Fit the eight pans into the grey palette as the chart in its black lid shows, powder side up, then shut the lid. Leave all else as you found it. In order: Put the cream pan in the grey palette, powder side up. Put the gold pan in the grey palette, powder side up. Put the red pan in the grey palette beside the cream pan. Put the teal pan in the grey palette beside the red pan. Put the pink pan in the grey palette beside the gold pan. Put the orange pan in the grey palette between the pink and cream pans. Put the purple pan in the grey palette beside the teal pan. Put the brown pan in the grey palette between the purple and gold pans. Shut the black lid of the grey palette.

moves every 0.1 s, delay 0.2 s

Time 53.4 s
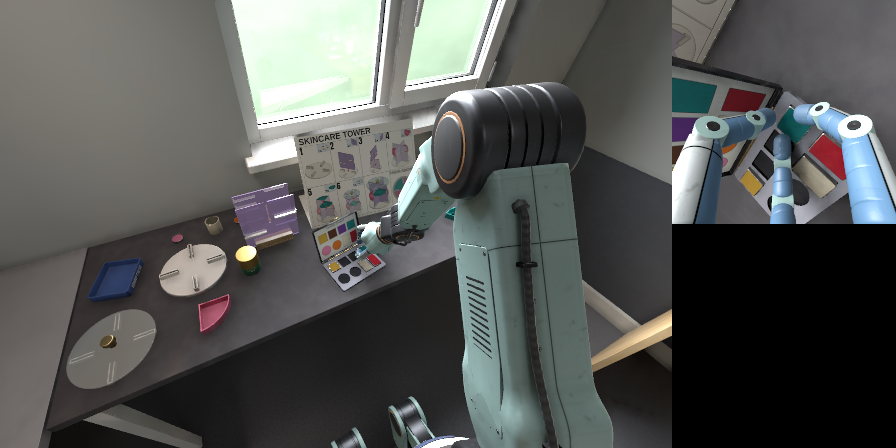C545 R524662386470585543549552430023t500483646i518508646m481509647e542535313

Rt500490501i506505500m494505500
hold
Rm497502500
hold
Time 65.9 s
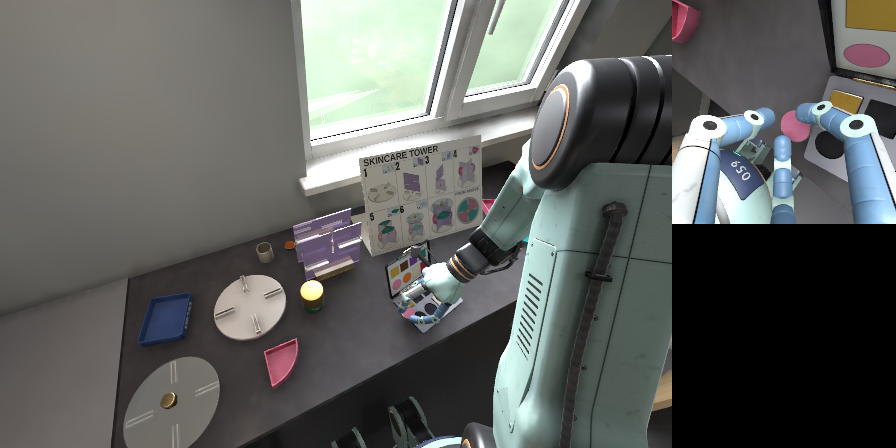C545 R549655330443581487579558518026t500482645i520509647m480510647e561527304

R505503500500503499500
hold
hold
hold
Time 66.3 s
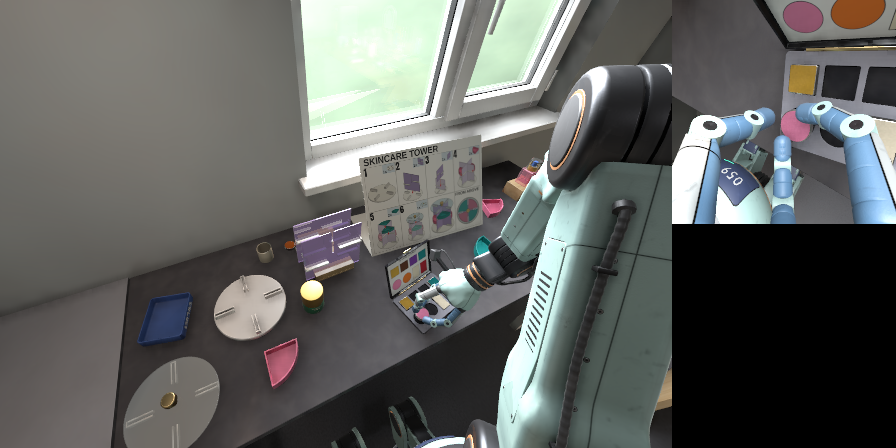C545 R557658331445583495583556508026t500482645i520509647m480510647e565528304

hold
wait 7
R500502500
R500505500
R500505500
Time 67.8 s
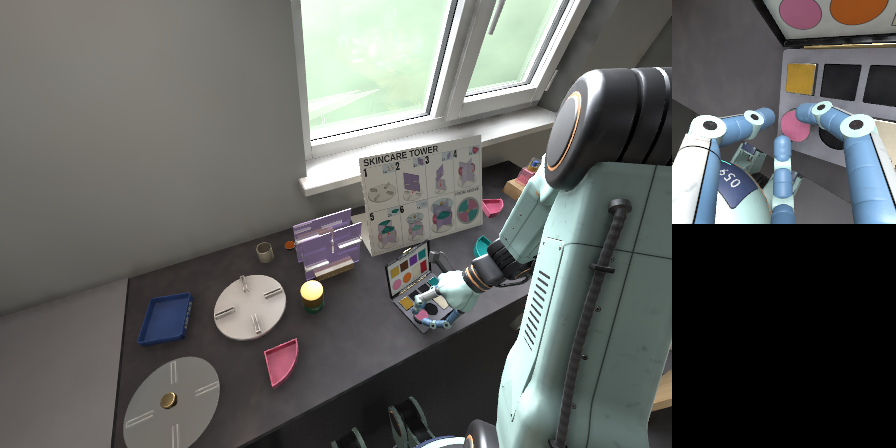C545 R557660331445583495583555508026t500482645i520509647m480510647e566529306

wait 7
R500501500
R499502499
R499503499
R500503500
R500503500
R500502500
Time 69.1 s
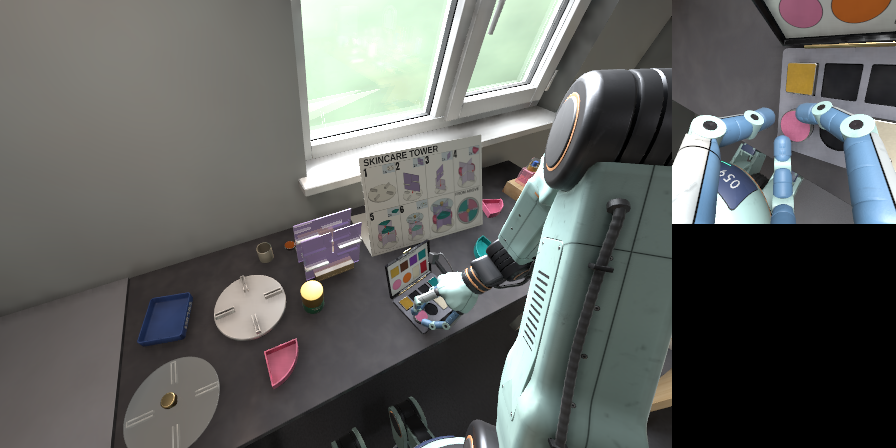C545 R556661331445583495583555508026t500482645i520509647m480510647e566529306

R500501500
hold
hold
hold
hold
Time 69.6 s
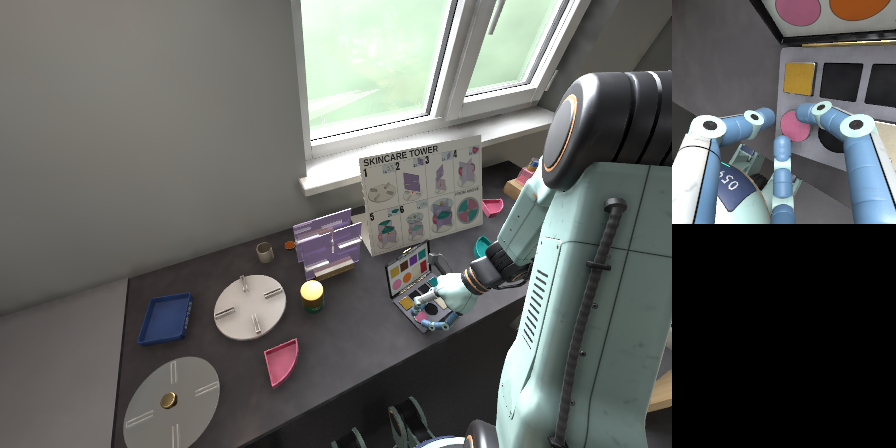C545 R557662331445583495583555508026t500482645i520509647m480510647e566530307

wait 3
R499500500i495499498
Rt500496501i498501499m502501499
R499500500t500491502i503504500m497504500
Rt500488501i507506500m494506500
Rm493505500
hold
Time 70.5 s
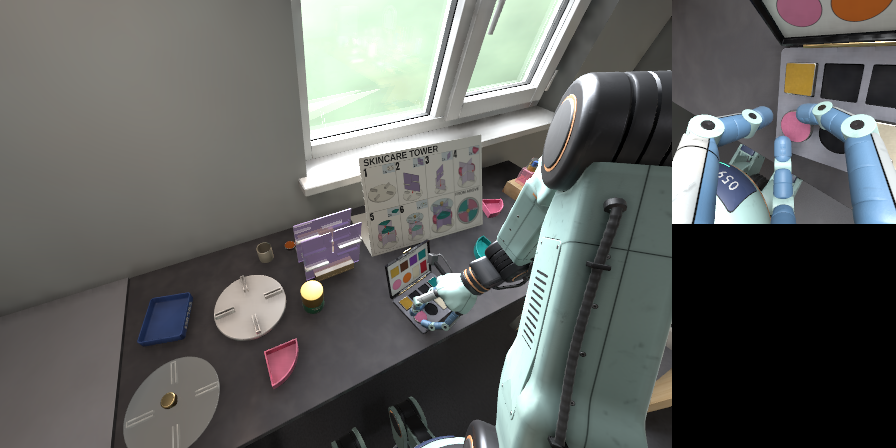C545 R556662331445583495583555508030t500478646i520511646m479511646e566530307

Rm498501500
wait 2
R500499500
R500496500
R500493500
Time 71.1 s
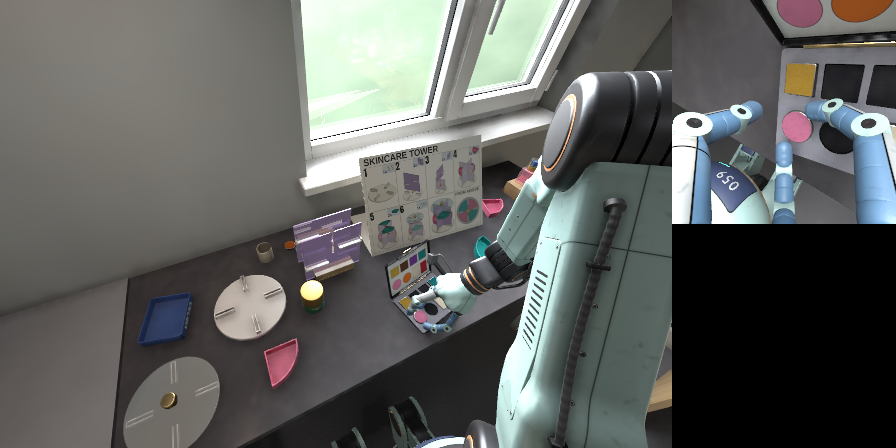C545 R556661331445583495583555508045t500469646i527515647m474515646e566530307

R499490500500499500500t500503500i497499500m502499500
R496488502501494501500i496498499m504498499
R493485504502489503500i498499500m502499500
R487478506503482505500t500503499i495497498m505497498
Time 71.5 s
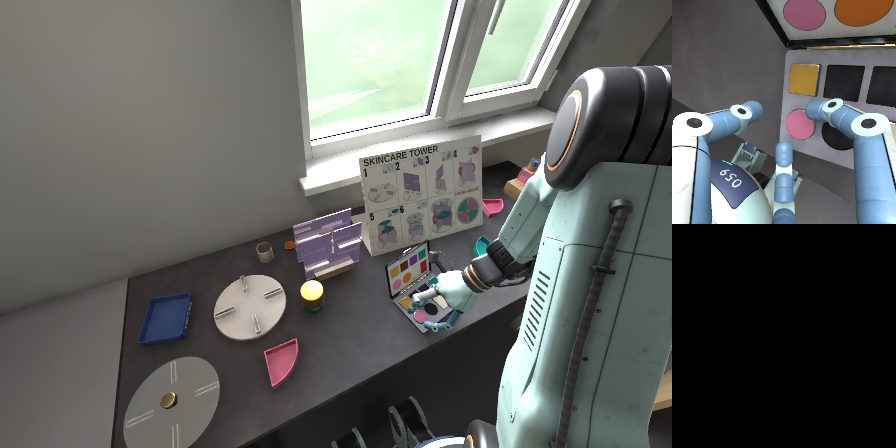C545 R556659331445583494583555508045t500470646i526515647m474515646e565528305

R482470509504476507500t500500501i500500501m500500501
R477464512504472508500t500503499i496497499m504497499
R473460516504471509500t500499501i502501501m498501501
R467458523505472508500
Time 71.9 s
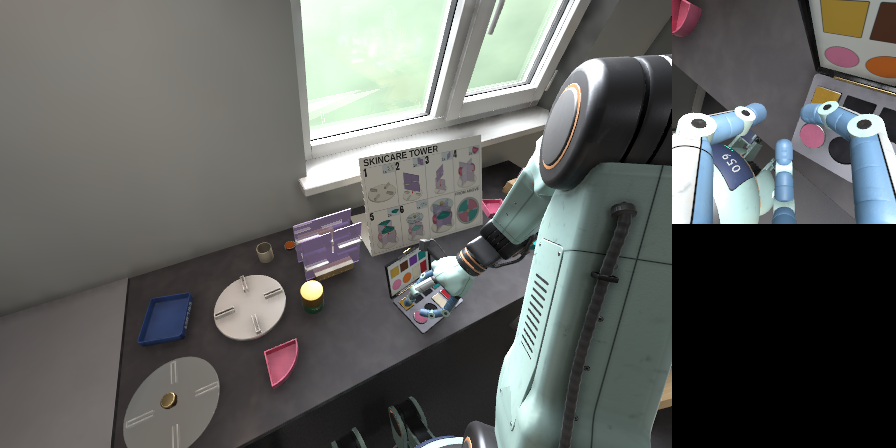C545 R551649333442580484574560531036t500473646i522513646m478513646e561526302

R461459529505475507500
R456466534505481504500
R454473538505487501500
R452476540507490499500
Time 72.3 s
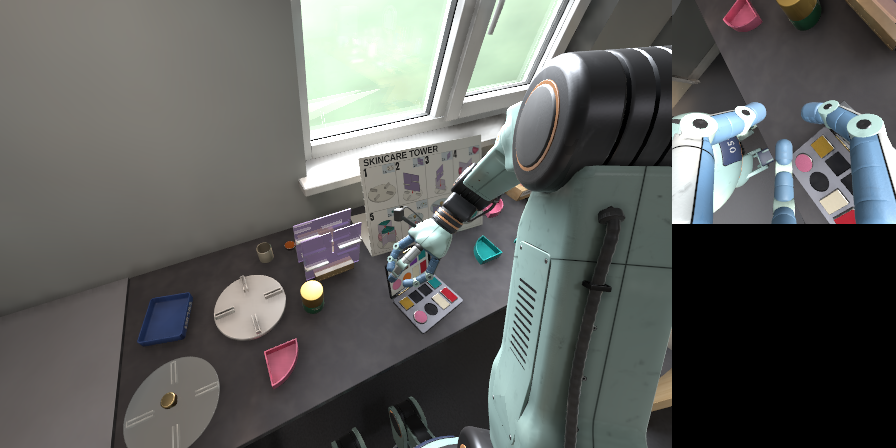C545 R537631342445576466548563561039t500472647i524514646m476514646e553525302

R452478540508492497500
R451481539510494496500
R450485540512496495500
R450490540513497494500
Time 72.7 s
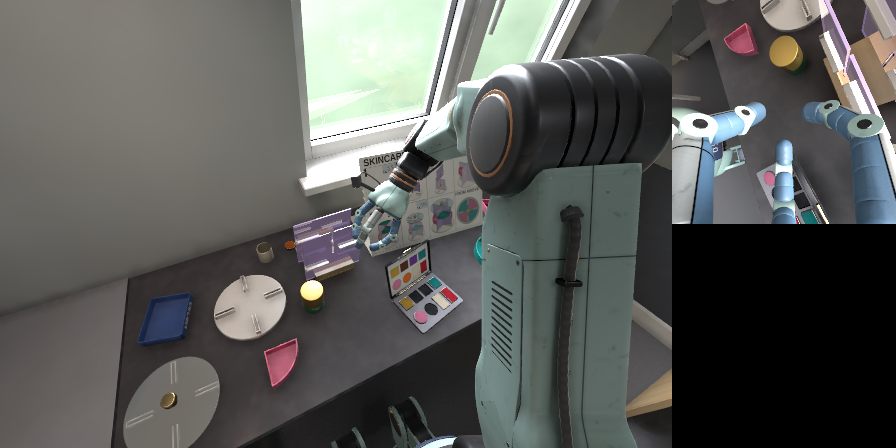C545 R517621359453580464537555574040t500472647i524514647m476514646e545528305

R449495541515497493500
R448504540515499493500
R448513536514501493500
R452528528512501492500
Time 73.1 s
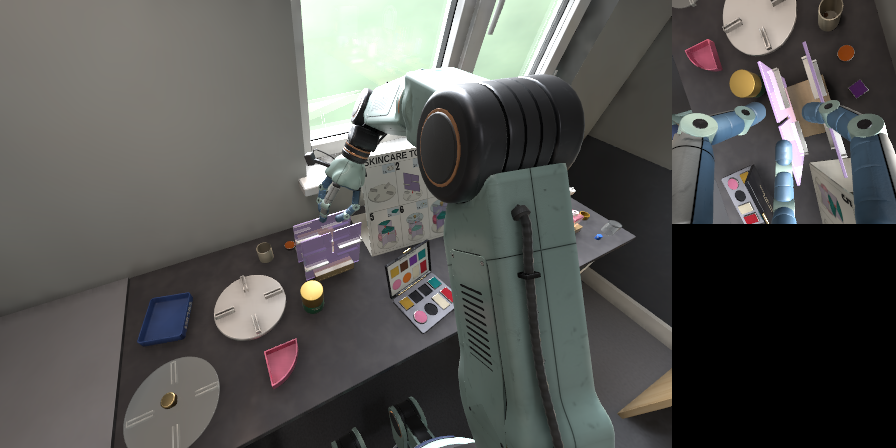C545 R496616376464590477536537586040t500472647i524514647m476514646e536533309

R457541520509499491500
R465552513507494489500
R473560507507488487500
R483559504507483488500
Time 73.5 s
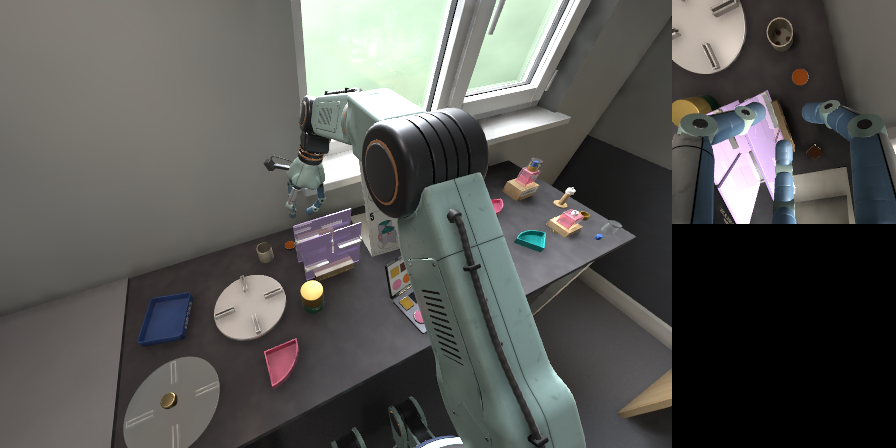C545 R476627389476597491539518591040t500472647i524514647m476514646e524544316

R490553504506482489500
R494541504505485492500
R496528503503489495500
R499514502502494498500
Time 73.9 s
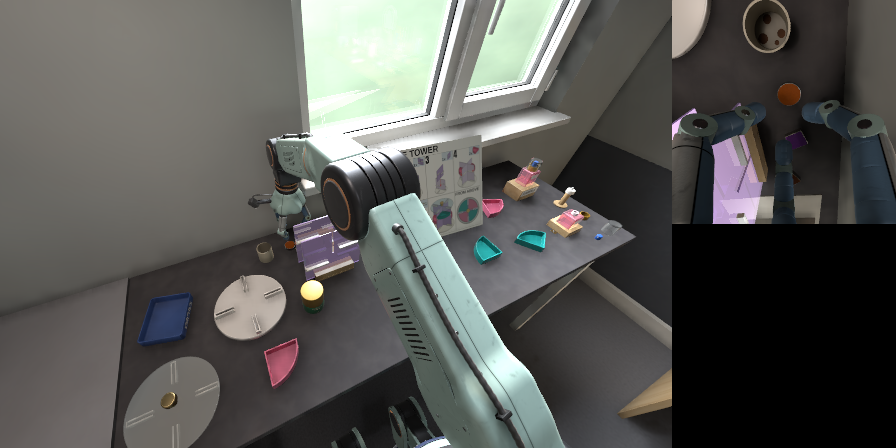C545 R469651391495600497519504598040t500472647i524514647m476514646e512559322

R500505501
hold
hold
R500506500
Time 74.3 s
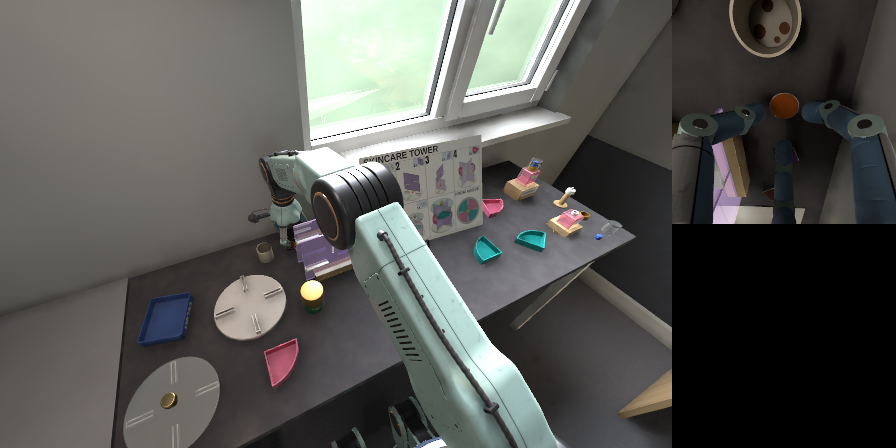C545 R468659392500600500509500600040t500472647i524514647m476514646e509564323

R499511500
R498512500500501499500
R498510499t500507500i495497500m505497500
R499509499t500504499i498499499m502499499
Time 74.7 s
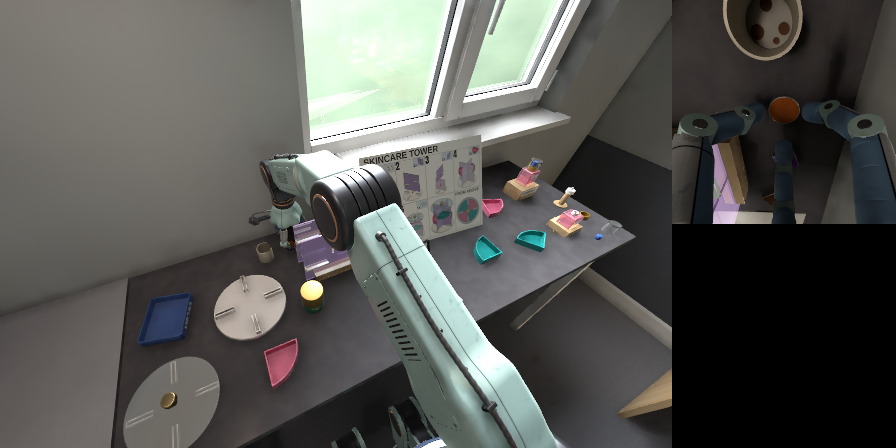C545 R467661392500600500509500600040t500472647i524514647m476514646e509565323

R500507500t500505498i494496498m506497498
R500504500t500505500i496498500m504498500
Rt500503501m507496501
Rt500500501i498499501m502499501
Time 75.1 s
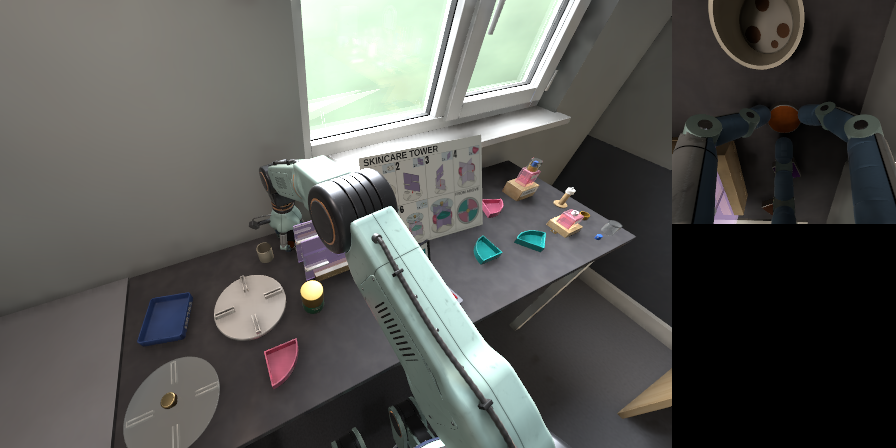C545 R467665392501600500510500600029t500478646i520511645m480511645e508567324

Rt500498500i502501500m504498500
Rt500503499i497498499m503498499
Rt500506498i495497498m505497498
Rm504498498
Rm504498498
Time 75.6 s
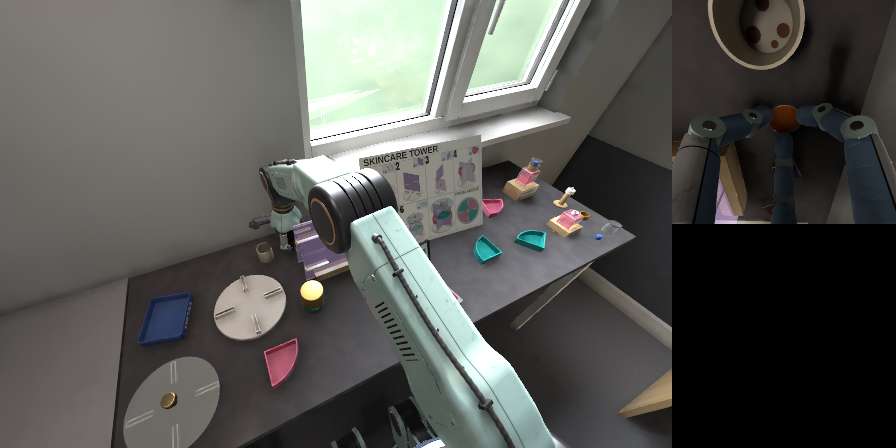C545 R467665392501600500510500600023t500480646i518510646m484509647e508567324

R500499500i496498498
R500496500
R500491500
R500487500
R500486500
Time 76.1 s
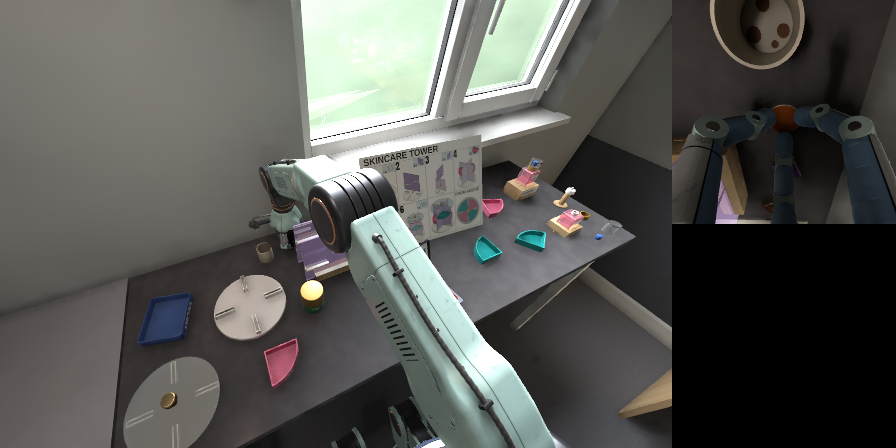C545 R467664392501600500510500600019t500483646i517510646m485508646e508567324

R499488500
R499493500
R500497500
hold
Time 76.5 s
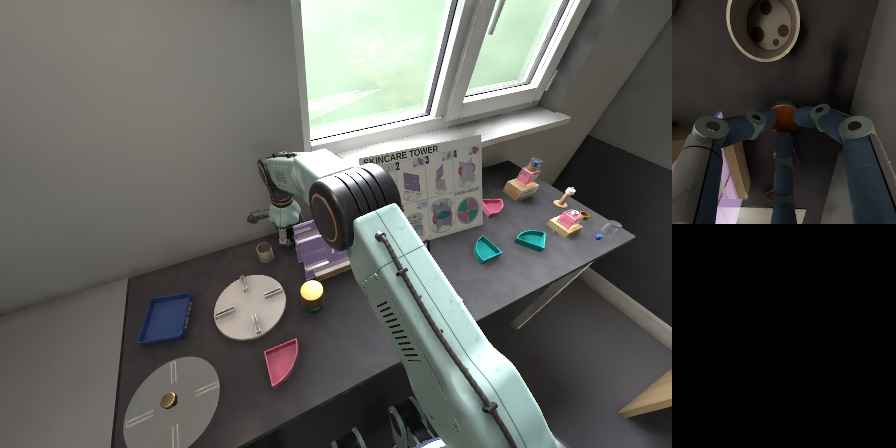C545 R467659392501600500510500600019t500483646i517510646m485508646e509564323

hold
R503489500500505501500
R507476500501511502500
R511462499501517503500
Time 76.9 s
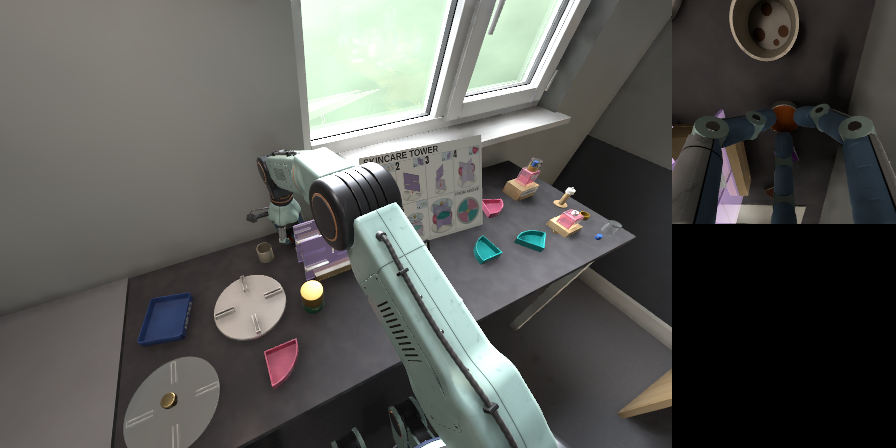C545 R467658392501600500510500600019t500483646i517510646m485508646e509564323

R515453499501521504500
R521447499501520504500
R527446497501516504500
R535450492500511503500
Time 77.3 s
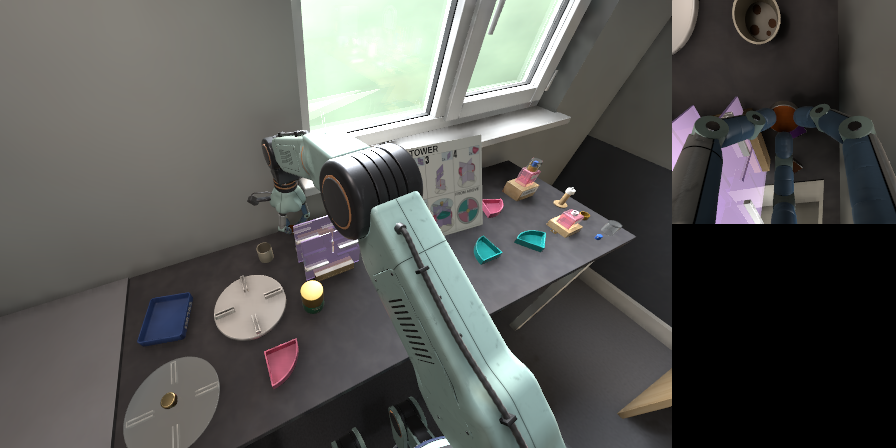C545 R471643392496600502532499595019t500483646i517509646m485508646e514553319

R542457487499507502500
R548468482498505500500
R551479477496504498500
R553490472494504497500
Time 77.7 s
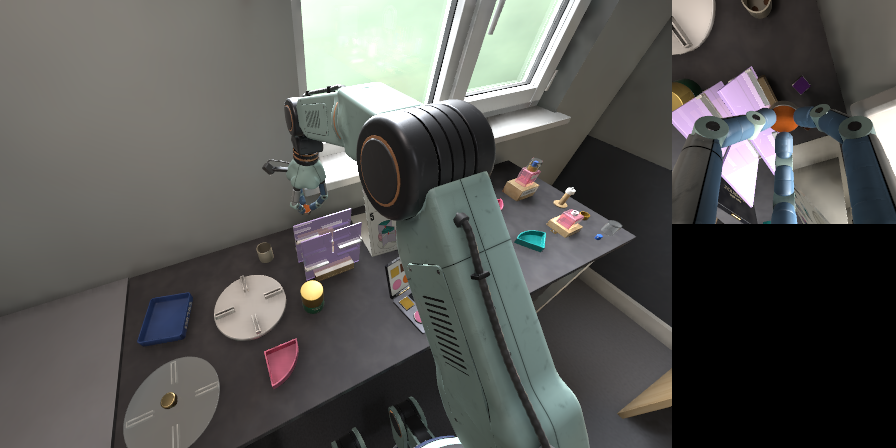C545 R486622389492600504549501587019t500483646i517509646m485508646e525537309

R554498469493504497500
R553506468493505497500
R553511468494506497500
R552516467494506497500
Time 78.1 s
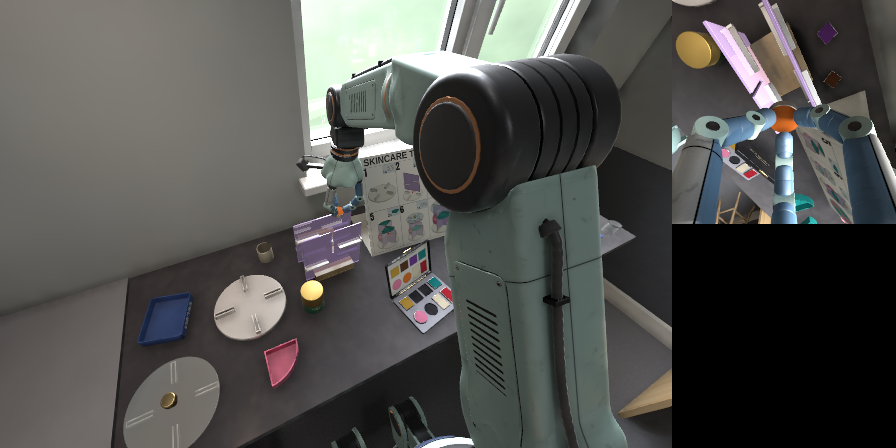C545 R508616377494600498555505583019t500483646i517509646m485508646e535526299

R550520467495506497500
R548524468496507497500
R547527468496507497500
R544532468498507497500
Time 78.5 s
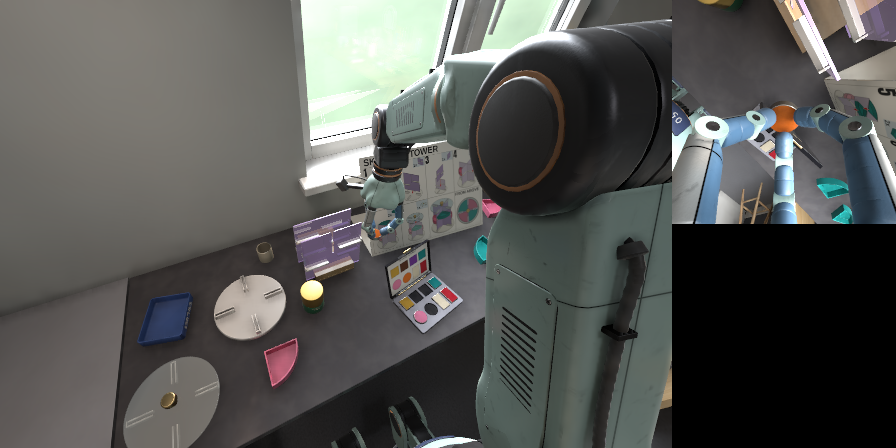C545 R531622363497599490563510577019t500483646i517509646m485508646e542520291

R541537470500508498500
R537541473502508499500
R534545476504508499500
R530543478505508499500
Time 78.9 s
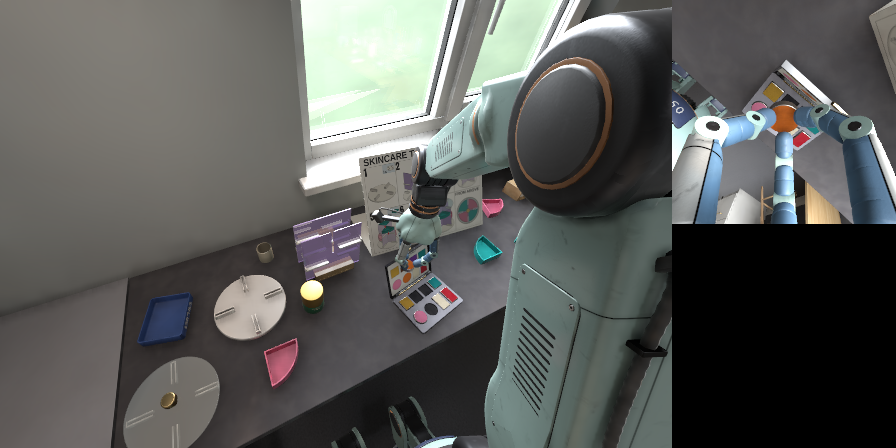C545 R550635349498599488571510569019t500483646i517509646m486508646e546518289

R526538481506507498500
R519529486505506498500
R513521489504504498500
R507510495502502498500
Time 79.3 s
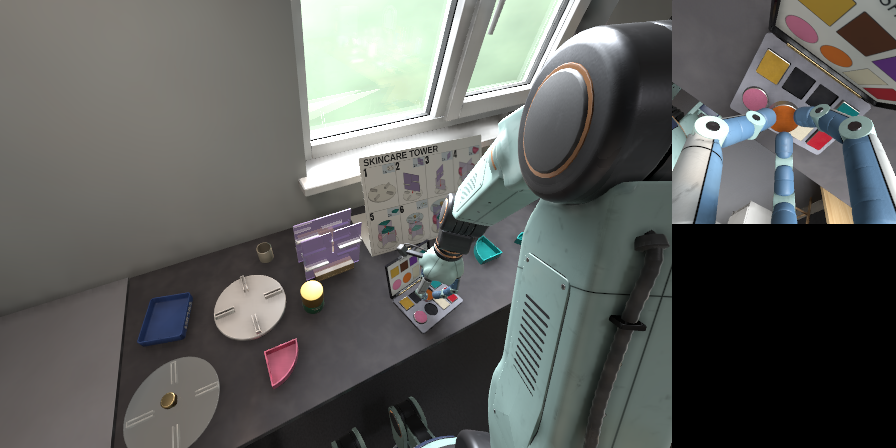C545 R563653340498600495579504561019t500483646i517509646m486508646e550520293

R502503498
hold
hold
R499503500
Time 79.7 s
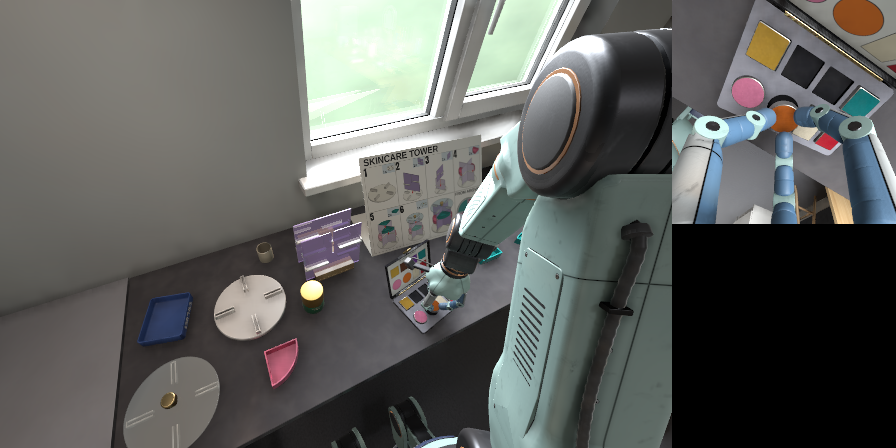C545 R567659337500600499582501558019t500483646i517509646m486508646e551521295

R499506500
R499506500499500499500
R499504500
hold
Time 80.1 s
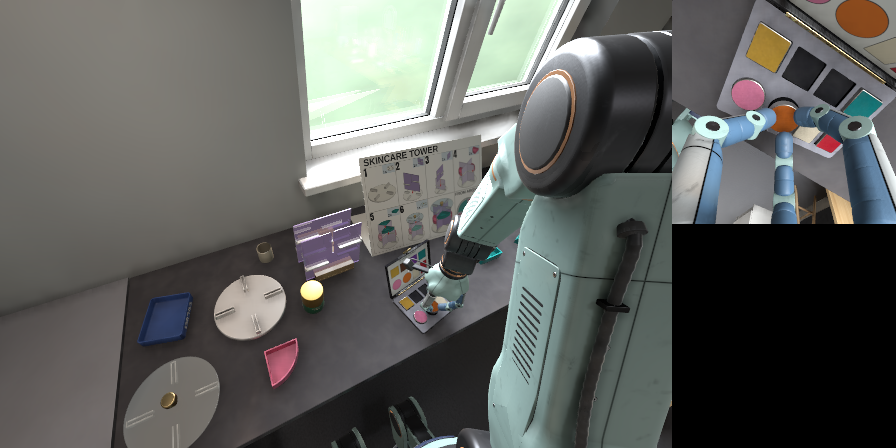C545 R566660337500600499581501558019t500483646i517509646m486508646e551522297

hold
hold
R501500500
R501501500
R501502500
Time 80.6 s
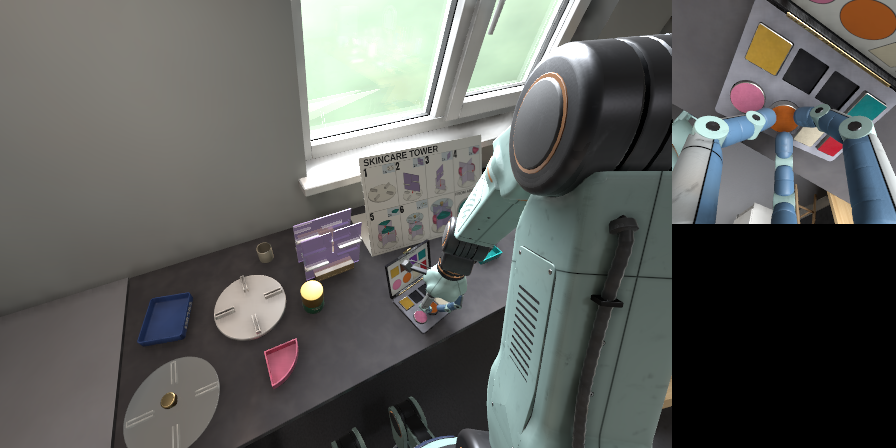C545 R566661337501600498581500558019t500483646i517509646m486508646e551523298

R500502500
R500502500
R500503500
hold
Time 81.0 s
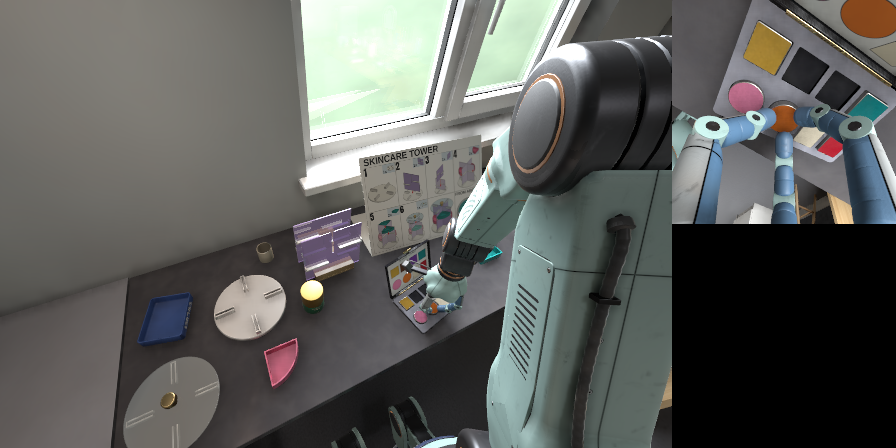C545 R566662337501600498581500558019t500483646i517509646m486508646e551523298

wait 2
Ri497498499m502499499
Rt500497500i501501500m498501500
Rt500492501i505503501m493504501
Rt500491501i507504501m491505501
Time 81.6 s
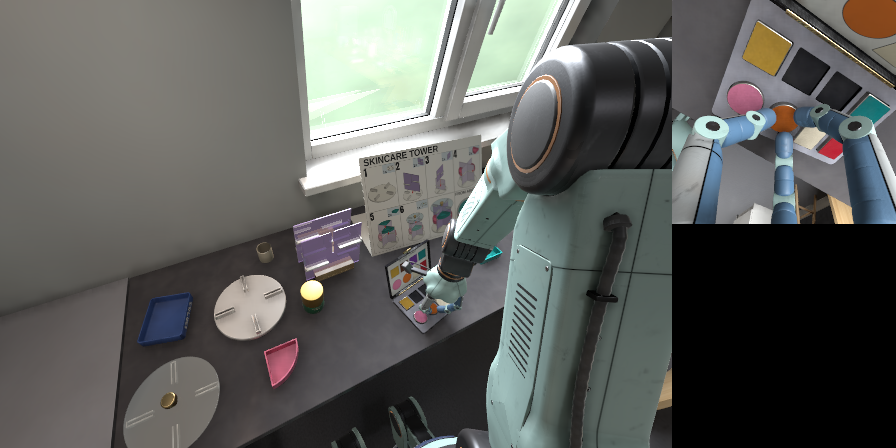C545 R566663337501600498582500558019t500483646i517509646m486508646e551523299

hold
Rt500497500
Rt500497501
Rt500497501
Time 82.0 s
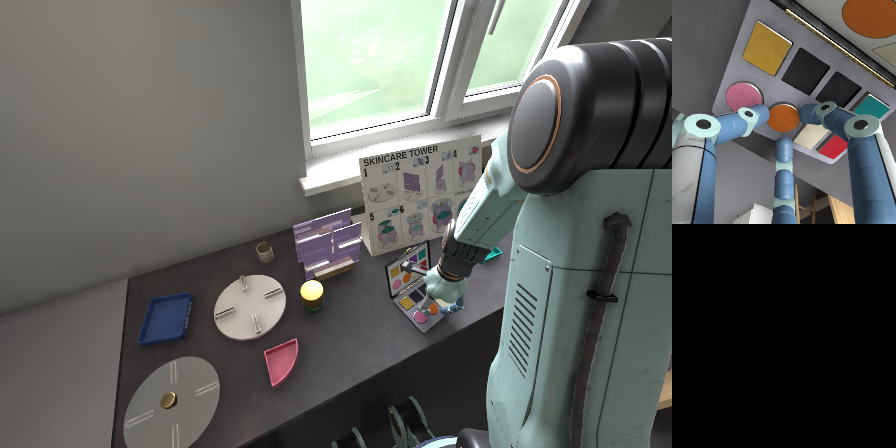C545 R567663337501600498582500558034t500475646i522513646m478513647e551523299

Rt500496501
hold
Rt500496501
Rt500496501
hold
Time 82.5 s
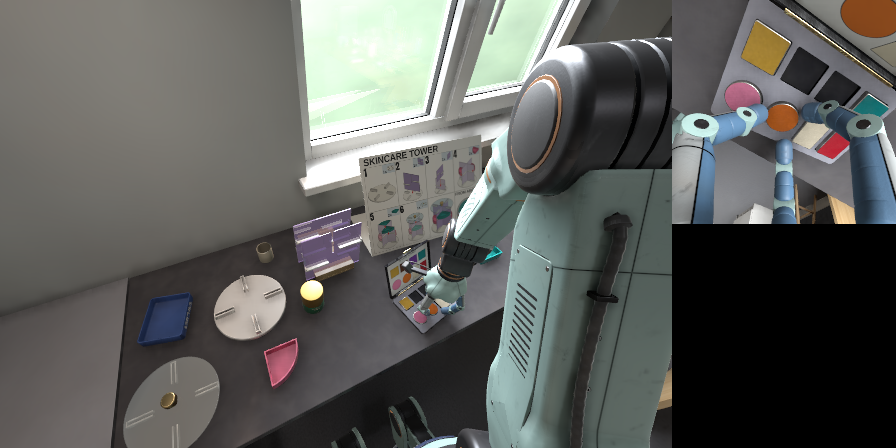C545 R567663337501600498582500558037t500474646i523513647m477514647e551523299

hold
hold
hold
Rt500498501
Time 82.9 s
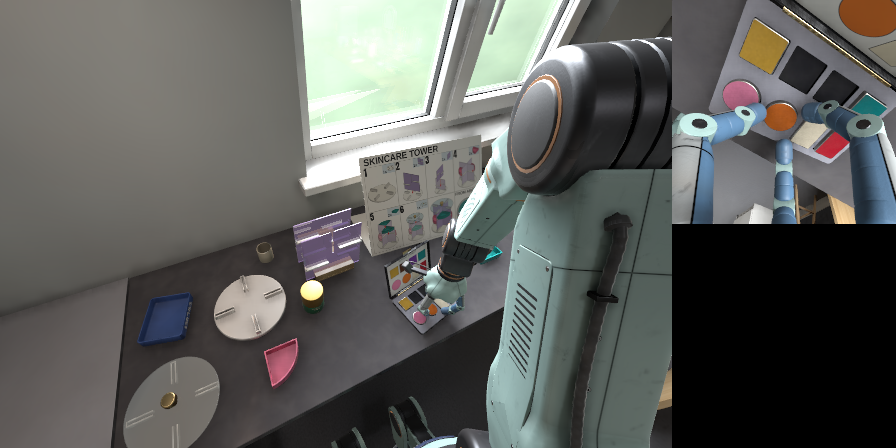C545 R567663337501600498582501558038t500472646i523513647m477514647e551523299

hold
hold
Rt500499501
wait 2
R500498500t500499500
R500496500t500500499
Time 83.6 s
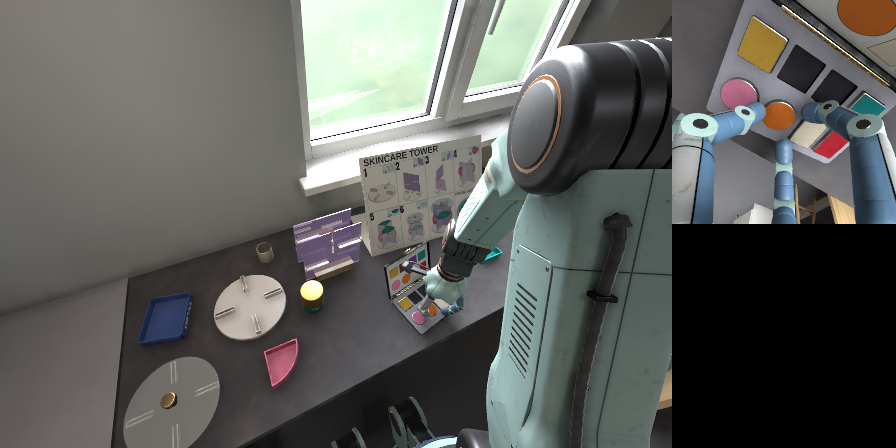C545 R566663337501600498582501558039t500472647i523513647m476513647e551523299

R500493499t500501499
R500491500500499500500t500498500i503502500m497502500
R498491501499494500500t500497500
R495492501498488501500i503502500
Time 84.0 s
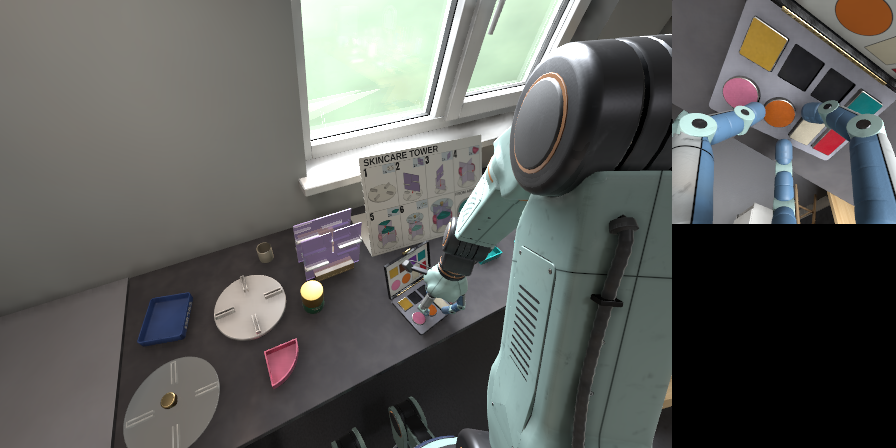C545 R566661337501600498582501558039t500472647i523513647m476513647e551522297

R491490501496481502500
R488486501495475502500
R486483502494471502500
R485481503494469503500
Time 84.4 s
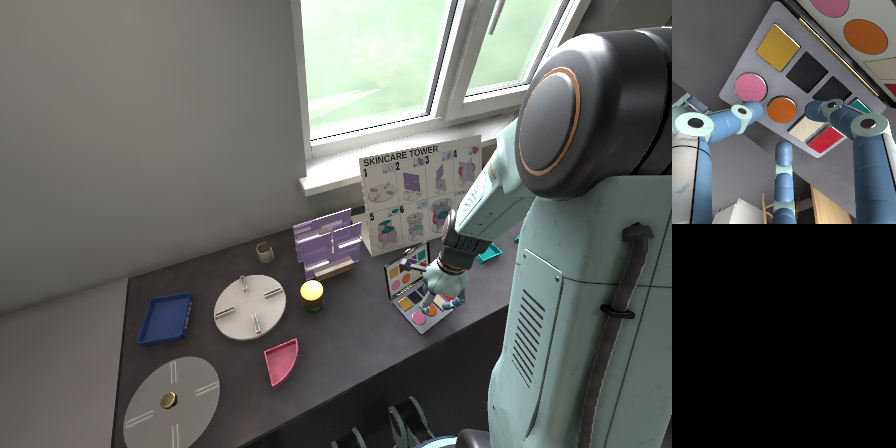C545 R564657337500600495571504571045t500469647i527515647m474515647e550521295

R484480503494468504500
R482479504494468505500
R479477506495469505500
R476475509495468506500
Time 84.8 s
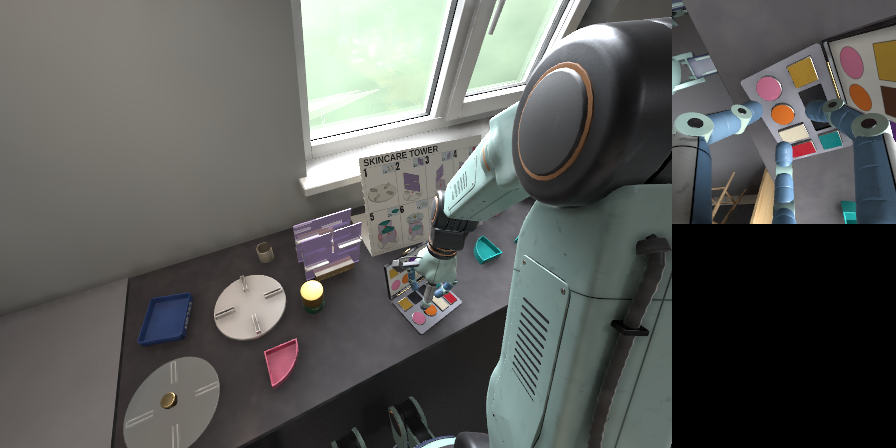C545 R558649338500599486531513594046t500469647i527516647m473515647e548519291

R470473513496468507500
R464471517498469507500
R458470523500471508500
R453471528502472509500
